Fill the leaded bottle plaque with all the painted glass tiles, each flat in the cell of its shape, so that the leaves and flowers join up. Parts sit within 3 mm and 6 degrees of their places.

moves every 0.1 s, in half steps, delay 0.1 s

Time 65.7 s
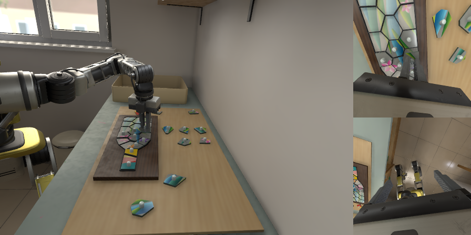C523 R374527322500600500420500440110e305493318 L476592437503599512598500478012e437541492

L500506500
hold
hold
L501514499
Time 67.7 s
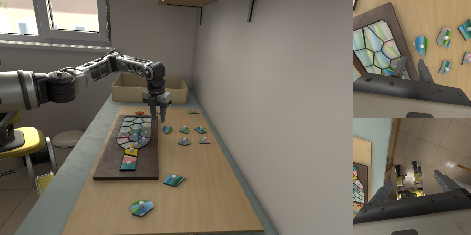C523 R374528322500600500420500440110e305493317 L491591458510598517585500447034e430539495

L576500604510550493500e483508508
L576500604510550490500e489508506
L575498603509550489500e493508504
L575498603507550487500e500514503
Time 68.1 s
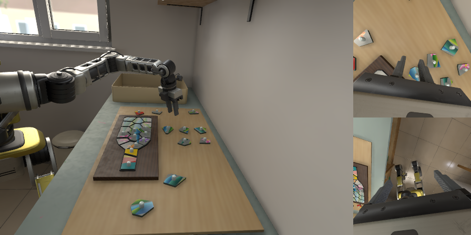C523 R374528322500600500420500440110e305493318 L505591478520596517564500423034e428540496

L577498601507548487500e513518499
L577500601506548489500e520522495
L574500599504548487500e533528491
L567500591503544489500
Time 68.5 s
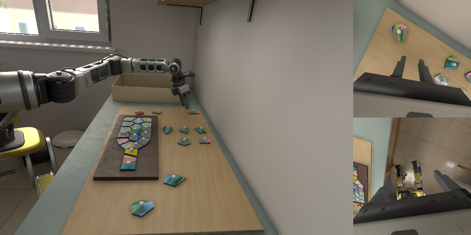C523 R374527322500600500420500440110e305493318 L521590500533594511533500406034e430544496

L561500580503540489500
L549506559502530490500
L532516539502520493500
L518522519501510496500
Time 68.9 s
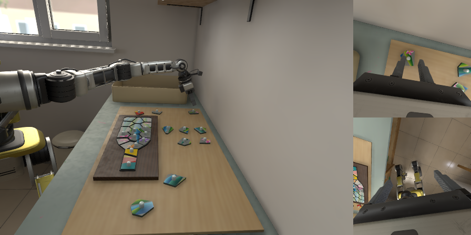C523 R374528322500600500420500440110e305493317 L532591516541591502508499400034e440548491

L508524506
L503516500
hold
L500500500500500500500
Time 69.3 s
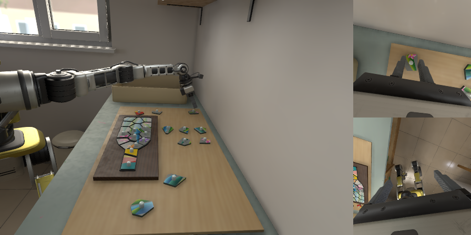C523 R374527322500600500420500440110e305493317 L533595517542591502505500400034e443550489

hold
L500502500
L496512499
L493524498
L494526500
L499522499
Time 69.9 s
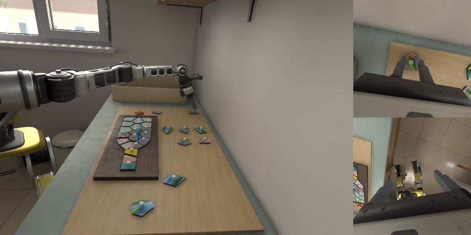C523 R374527322500600500420500440110e305493317 L532598517542591502505500400034e442551490

L501516499
L500510500500500500467
hold
hold
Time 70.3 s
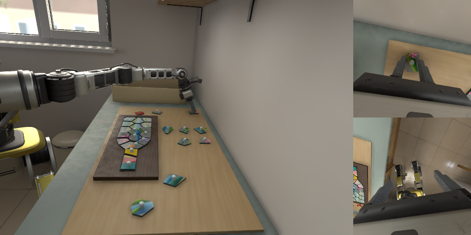C523 R374527322500600500420500440110e305493317 L532602517542591502505500400026e442553490

hold
L500498500
L500484500
L500468500
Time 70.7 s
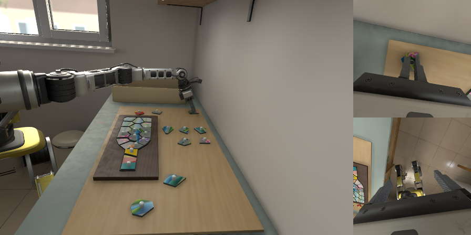C523 R374527322500600500420500440110e305493317 L532601517542591502505500400012e442552491

L490458490500494500500e487488510
L478458480500484500500
L459464464500472500500
L444476448500462500500
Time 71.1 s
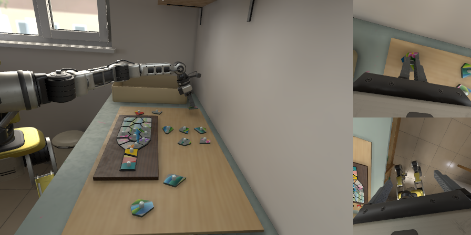C523 R374527322500600500420500440110e305493317 L529593514542591506513500401012e438550493

L430484437500454500500e430470526
L417492427499444501500e432470519
L408498417499436501500e449468511
L401500410499432501500e465468504
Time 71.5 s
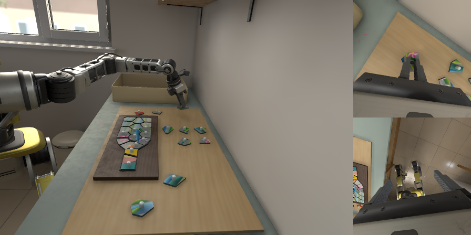C523 R374527322500600500420500440110e305493318 L511590497536591523553500415012e420541498

L397502405499430501500e480472500
L395502404499428501500e500476494
L395502404499428501500e517482492
L401502410499432501500e530492490
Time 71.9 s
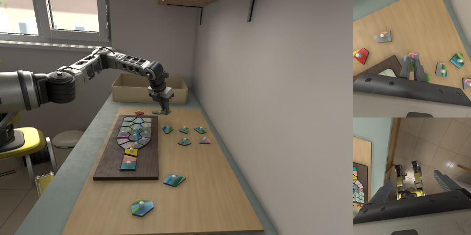C523 R374528322500600500420500440110e305493318 L492590479523590536585500447012e418537498

L412502421499438501500e536482485
L434508441500454503500e531474483
L458512463500472503500e524484488
L482514481499486501500
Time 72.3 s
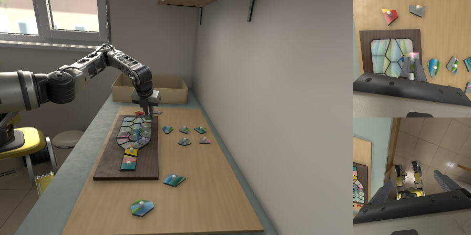C523 R374528322500600500420500440110e305493318 L475591464507590542599500483012e424533495

L494512494
L499508499
hold
hold
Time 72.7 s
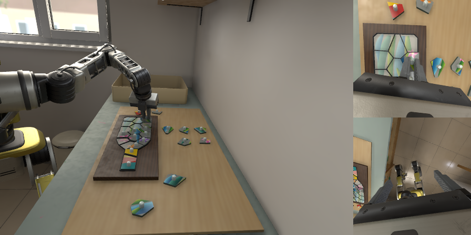C523 R374527322500600500420500440110e305493317 L474593463505591542599500487012e425532495

hold
L501514501
L500526500
L500526500
L500518500
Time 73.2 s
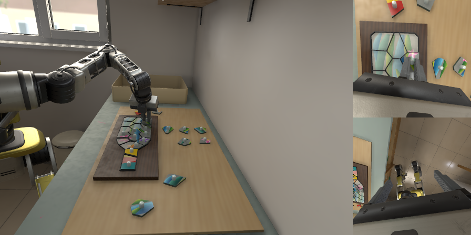C523 R374527322500600500420500440110e305493317 L474597463505591542599500487012e426532495

L500510500
L500506500499500501510
hold
L500502500500500500500
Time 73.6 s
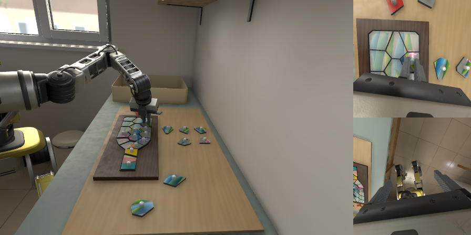C523 R374527322500600500420500440110e305493317 L474598463505591541599501487012e426533495

hold
hold
hold
L500498500
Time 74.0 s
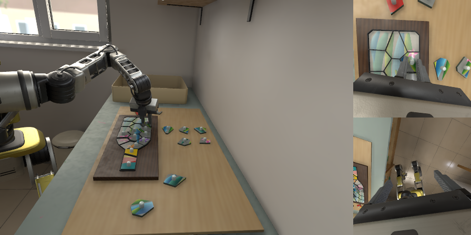C523 R374527322500600500420500440110e305493317 L474599463505591542599500487022e427533495

L500486500
L500474497500502500500
L500468486497510500500
L503470466496524501511
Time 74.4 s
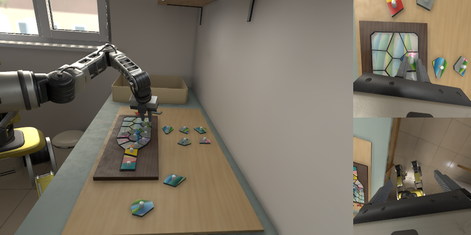C523 R374527322500600500420500440110e305493317 L474594462506591541599500484022e426532495

L508476436491546503500
L511484405489568506500e540526492
L513492384486584508500
L516500373486590511500
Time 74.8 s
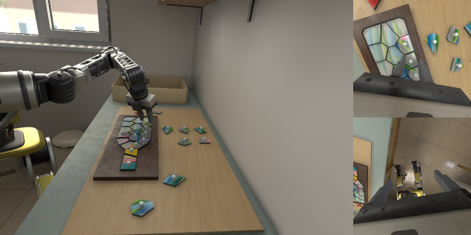C523 R374528322500600500420500440110e305493317 L476590447517594530586501449033e430535494

L514502369487592513500
L513502367490594515500
L512502369491594517500
L512504369496594518500
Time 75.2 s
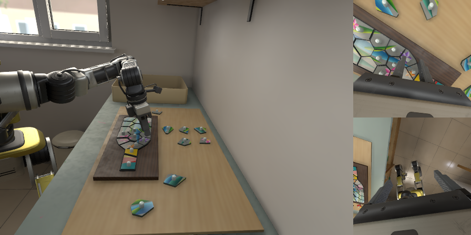C523 R374527322500600500420500440110e305493318 L479590418520598508533501406033e447541485

L510502370498594518500
L509502369501594518500
L507502370504594516500e572558368
L509502371507594516500e557548352
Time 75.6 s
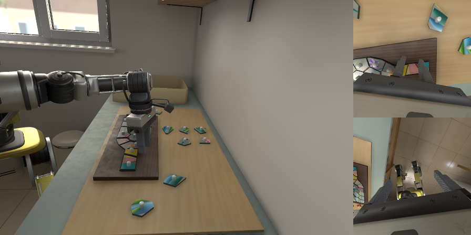C523 R374527322500600500420500440110e305493318 L481591390507600497464500407033e467553464

L509500371510594513500e542518348
L509502371511594511500e526484352
L509498380513588507500e510458364
Re497494497 L510500395513578504500e496448378
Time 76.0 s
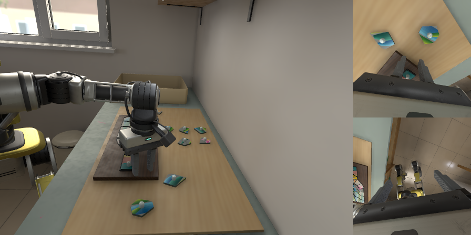C523 R374527322500600500420500440110e306493318 L484591363496600505413499451033e477558433

L509510424510556502500e490458415
L508520453506536500500e491476448
L505524479
L502524493499504499500
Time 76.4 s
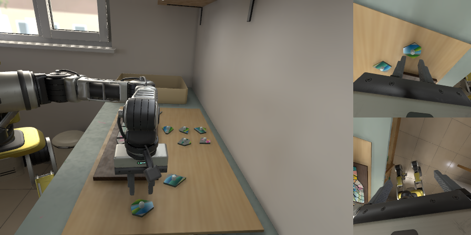C523 R374527322500600500420500440110e305493317 L485593348498599513401499486033e476549413

L500516500
hold
hold
hold
L501514501
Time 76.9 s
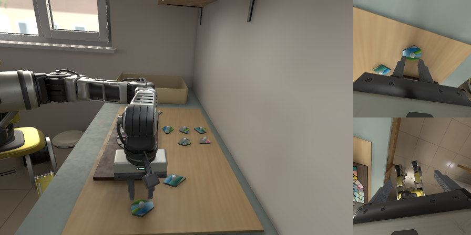C523 R374527322500600500420500440110e305493317 L485596348498599512401500486033e476550412

L501528501
L503530500
L501522499
L500516500
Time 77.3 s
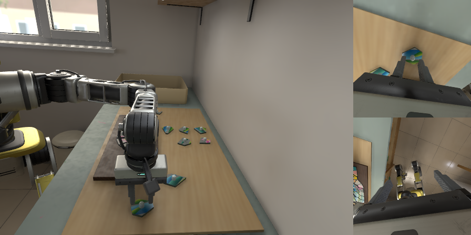C523 R374527322500600500420500440110e305493317 L486601348498599512401500486033e476552413

L499510499500500500467
L500502500
hold
hold
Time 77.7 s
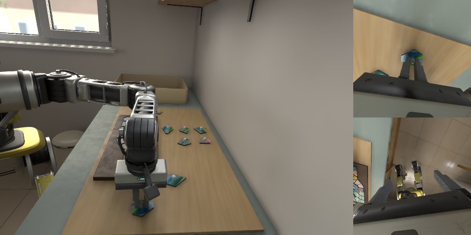C523 R374527322500600500420500440110e305493317 L486603348498599512401500486012e476553413

L500496500
L500482500
L500464503
L497456514500496500500
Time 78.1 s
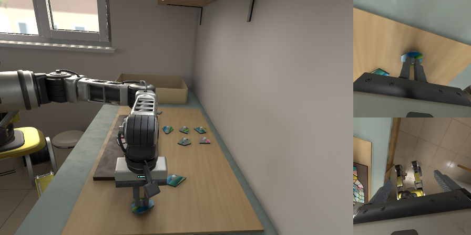C523 R374527322500600500420500440110e305493317 L486600348498599512401500486012e476552413

L492458535500488500500
L485466571500476500500
L480474603501466501500
L476486624501460501500
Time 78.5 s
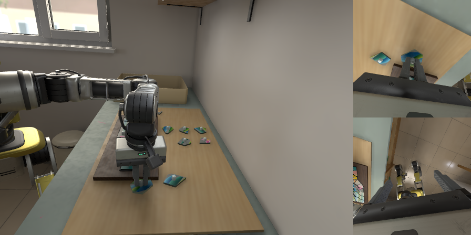C523 R374527322500600500420500440110e305493317 L483591362497599511404500470012e477550427

L473496635501456501500
L471500640501454501500
L470500641501454501500
L470500641501454501500
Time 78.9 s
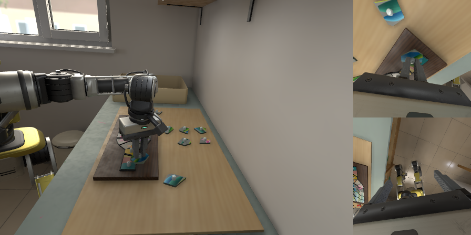C523 R374527322500600500420500440110e305493317 L476591391493599510419500441012e471551456

L473502641501452501500
Re500502500 L473502641501452501500e406516628
L471502640500454503500e392518616
Re500502500 L470502638500454503500e371494609
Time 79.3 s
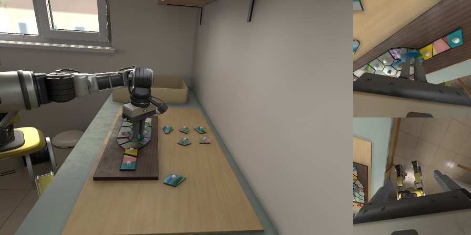C523 R374527322500600500420500440110e305493317 L470591421490599506444499417012e451554483

L471500640501454501500e353454593
L474498631503458500500e351432570
L479498616501462499500e367434541
L485504585501472499500e408464520
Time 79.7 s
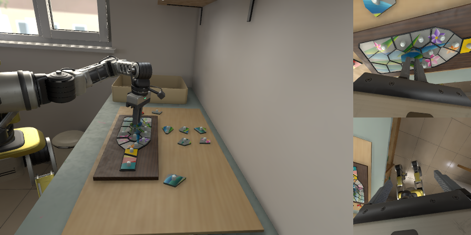C523 R374527322500600500420500440110e305493317 L464591449488599503473500404012e420542499

L489510552500482500500e449492508
L497514523e479500504
L498512507
L500506500
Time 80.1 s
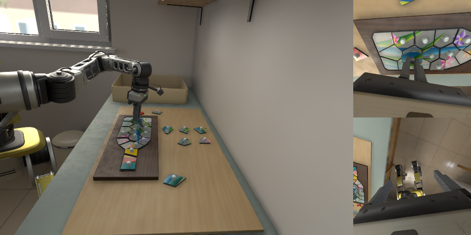C523 R374527322500600500420500440110e305493317 L463593456488599502481500402012e413541500

hold
hold
L500514500
L500526500
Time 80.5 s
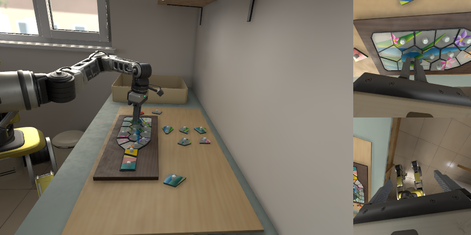C523 R374527322500600500420500440110e305493317 L463594456488599502481500402012e413541500

L500526500
L500518500
L500510500
L500506500500500500511
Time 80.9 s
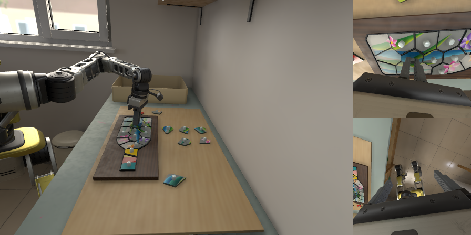C523 R374527322500600500420500440110e305493317 L463598456488599502481500402012e413542500

L500506500
hold
hold
L500498500
L500486500
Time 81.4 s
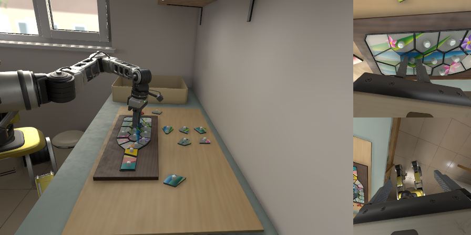C523 R374527322500600500420500440110e305493317 L463599456488599502481500402023e413542500

L503474500
L514470497501508501500
L534470492501522501511e543502492
L567476482501542501500e577502481
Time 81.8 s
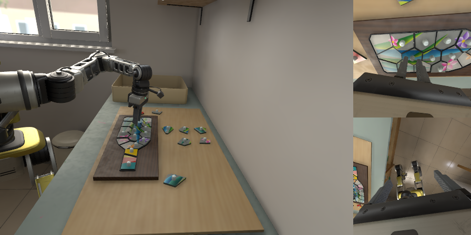C523 R374527322500600500420500440110e305493317 L465594455487599503477500403025e417541499

L596482476501558504500e602486465
L618490469503570506500e615480449
L629498466503578503500e615492438
L633502468504582501500
